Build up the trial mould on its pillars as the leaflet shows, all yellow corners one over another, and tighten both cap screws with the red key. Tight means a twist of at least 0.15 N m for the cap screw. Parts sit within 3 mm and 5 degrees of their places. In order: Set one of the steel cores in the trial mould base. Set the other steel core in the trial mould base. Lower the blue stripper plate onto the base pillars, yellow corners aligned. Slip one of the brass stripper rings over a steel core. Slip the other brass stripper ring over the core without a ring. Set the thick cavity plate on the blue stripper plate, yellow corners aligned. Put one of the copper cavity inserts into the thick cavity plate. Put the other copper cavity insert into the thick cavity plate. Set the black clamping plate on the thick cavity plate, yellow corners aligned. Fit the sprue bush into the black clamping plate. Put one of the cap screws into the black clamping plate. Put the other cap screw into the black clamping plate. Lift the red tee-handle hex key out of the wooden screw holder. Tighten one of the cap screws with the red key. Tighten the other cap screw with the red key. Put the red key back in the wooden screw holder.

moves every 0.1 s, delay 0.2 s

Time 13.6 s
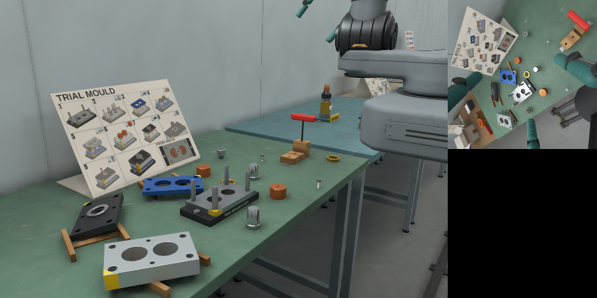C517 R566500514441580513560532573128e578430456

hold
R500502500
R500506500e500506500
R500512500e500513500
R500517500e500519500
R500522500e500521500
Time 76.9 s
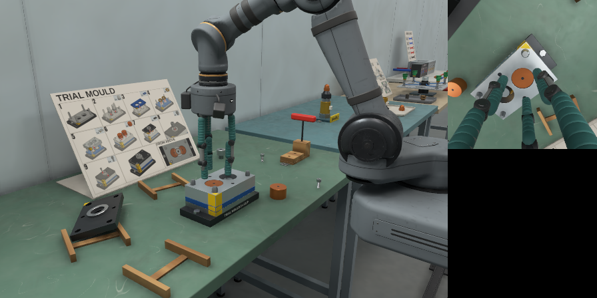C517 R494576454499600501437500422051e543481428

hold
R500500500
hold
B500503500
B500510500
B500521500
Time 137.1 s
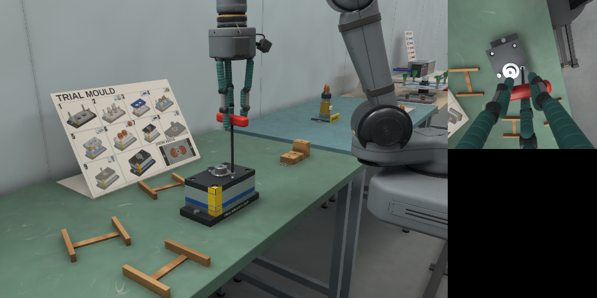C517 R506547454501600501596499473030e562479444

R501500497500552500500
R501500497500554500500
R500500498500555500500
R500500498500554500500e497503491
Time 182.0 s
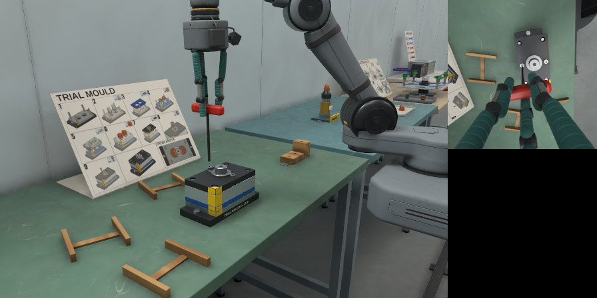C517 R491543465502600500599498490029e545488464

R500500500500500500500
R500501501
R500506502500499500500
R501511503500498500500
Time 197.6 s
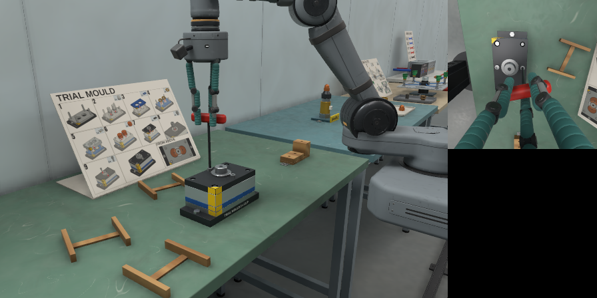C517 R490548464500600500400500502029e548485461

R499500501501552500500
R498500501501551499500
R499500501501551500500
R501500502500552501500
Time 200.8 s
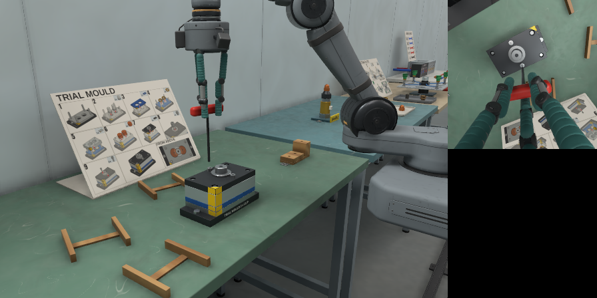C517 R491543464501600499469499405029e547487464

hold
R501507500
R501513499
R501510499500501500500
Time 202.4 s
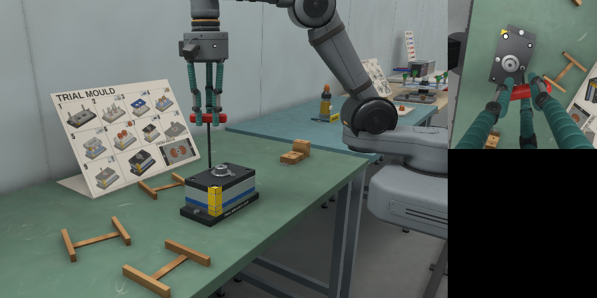C517 R491548464500600499405500468029e548486463

hold
R500500501500496500500
R500499501500491500500
R500494501501492500500
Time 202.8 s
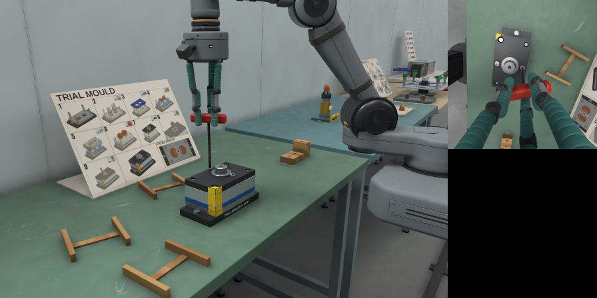C517 R491548464500600499403500477029e548486463

R502489502
R507486509501500501500
R515486517500501500500
R525490530499503500500
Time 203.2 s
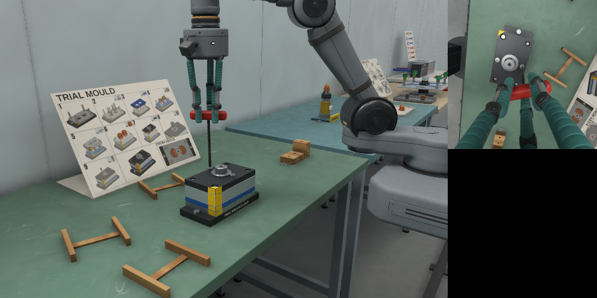C517 R491546464500600500405500468029e548486463

R532494540499505499500
R535496543500507499500
R535498543500507499500
R535500542500507499500
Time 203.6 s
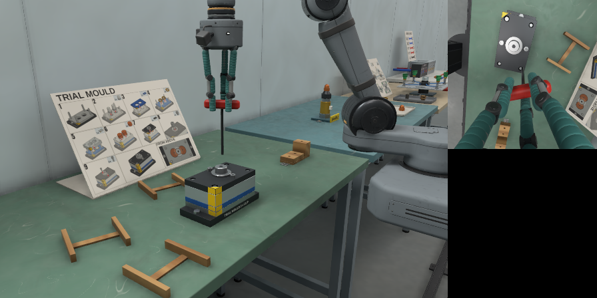C517 R501542476499600499404499472029e558482470

R535501543500507499500
R535502543501507499500
R535503543501507500500
R535503542500507500500
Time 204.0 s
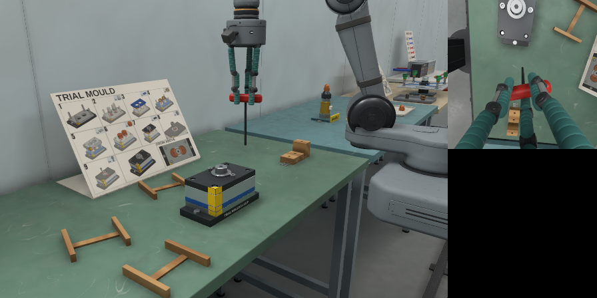C517 R516541495499600499401499483029e572478477

R535503543500507499500
R534504543500507499500
R534505543500507499500
R535506543501507500500
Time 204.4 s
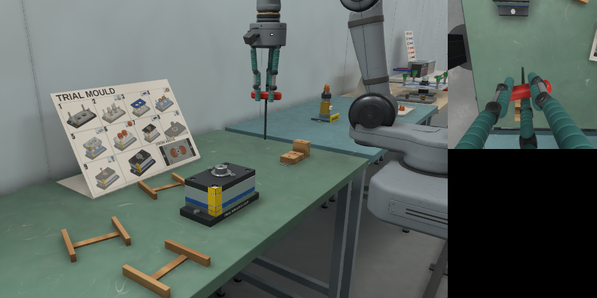C517 R532543514499600499400499493029e582477484

R535507543501507500500
R534508542501507500500
R533509542501507500500
R534510542500507499500
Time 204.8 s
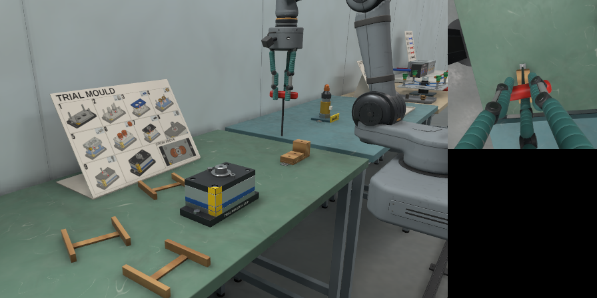C517 R548545532499600499400499504029e589477491

R533512541500506499500
R526515532501504500500
R518515522
R508508510
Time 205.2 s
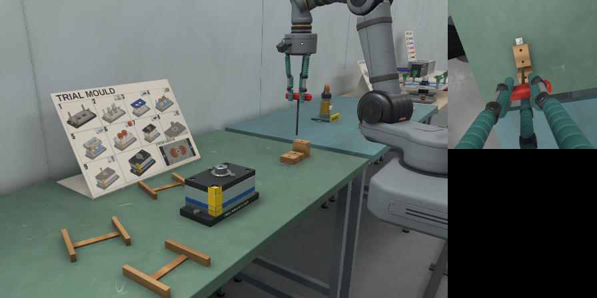C517 R561549548500600499401500513029e594478501

R502502503
hold
hold
R499505500
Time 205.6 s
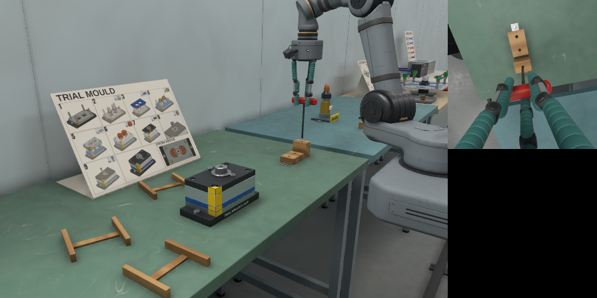C517 R568554556499600500401499516029e595479504

R499509500501500499500
R499508499
R500505499
R501504500
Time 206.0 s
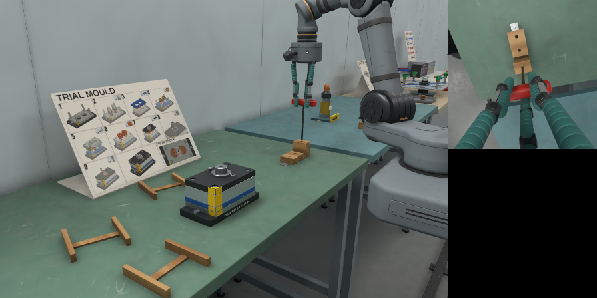C517 R568556556500600500401500516029e595479504

R501505500
hold
hold
hold
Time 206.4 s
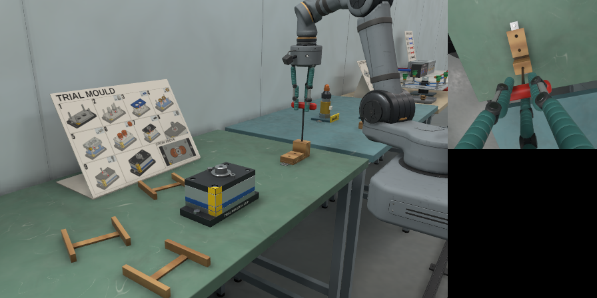C517 R568559556500600501401500516029e595479504

R500509500
R500519500
R500523500
R500520500
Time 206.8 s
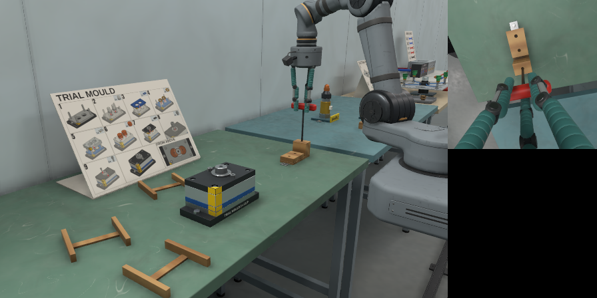C517 R568559556500600501401500516029e595479504

R500512500
hold
hold
R500500500500500500520
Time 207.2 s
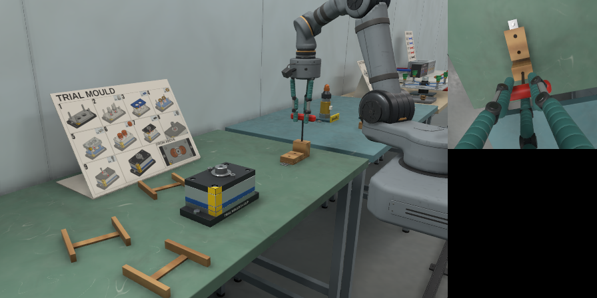C517 R568569556500600501401500516029e594480505

hold
hold
hold
hold
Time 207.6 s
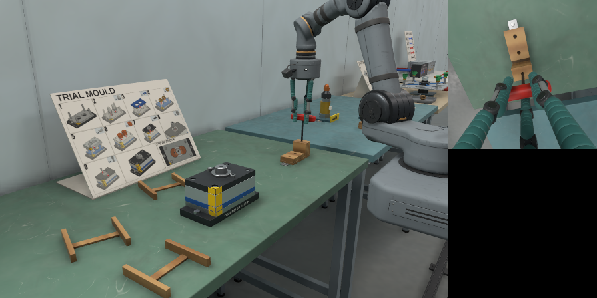C517 R568569556500600501401500516033e594480505

hold
R500498500500500500511
R500488500
R500477500500500500523
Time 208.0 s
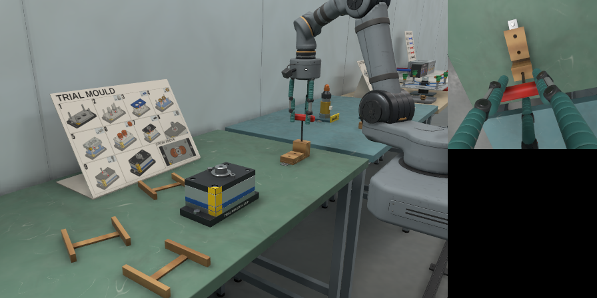C517 R568569556500600501401500516050e594480505

R500470500502500501500
R500467500504500502523
R500466499508500505500e517493479
R502467497512500507519
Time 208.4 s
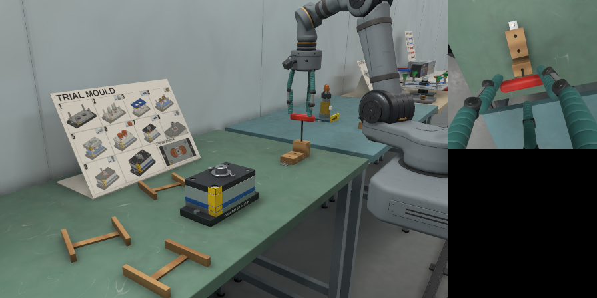C517 R568562556500600501401500516068e595479503

R507471490514500508500
R509476483513500508520
R510484479510500506500
R511491480507500504500
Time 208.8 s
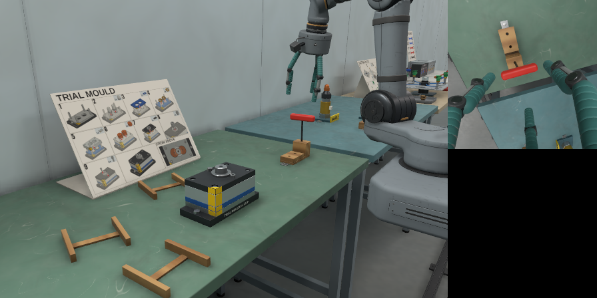C517 R569546554490598519402488514097e604476489

R507496488
R502499496500500500500
hold
hold
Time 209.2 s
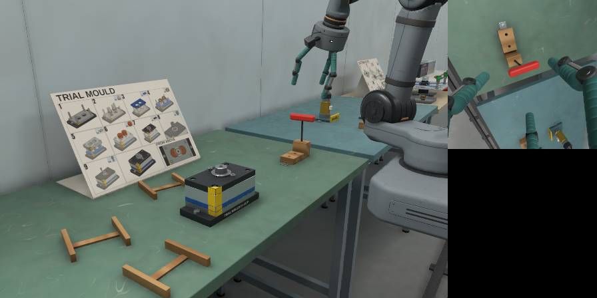C517 R573541546484594531403479512110e613477473

hold
hold
hold
hold
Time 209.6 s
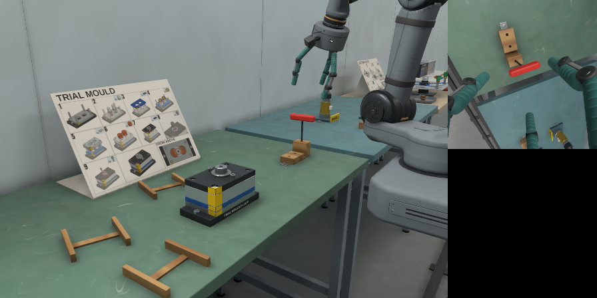C517 R573541546484594530403479512110e613477473

hold
hold
hold
hold
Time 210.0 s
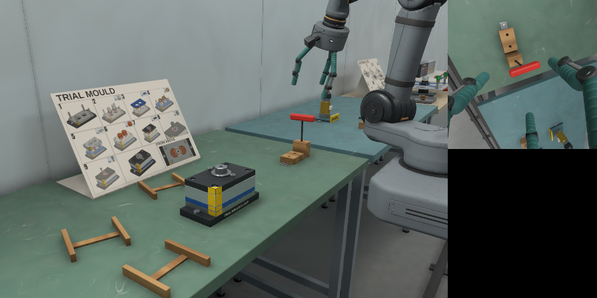C517 R573541546484594530403480512110e613477473

hold
hold
hold
hold
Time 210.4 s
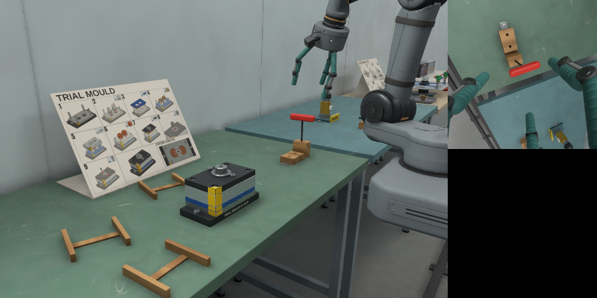C517 R573541546484594530403480512110e613477473

done
